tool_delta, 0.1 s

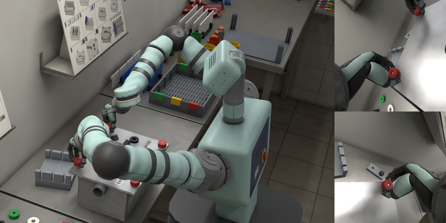R -86 1093 1632, 0 100 0, -44 0 90, 26, tips 11 20 104, 20 57 105, 6 59 105. L -167 1093 1419, 0 100 0, 63 0 -78, 25, tips 15 -19 104, 21 -57 106, 5 -57 106. Base. Camera 1256, 6 53 85, 99 -11 0

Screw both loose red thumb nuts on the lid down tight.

R500499500500500490504t501497500i500503500m500502500 L500501501500501489503t499503500i499499500m500498500 B500500500
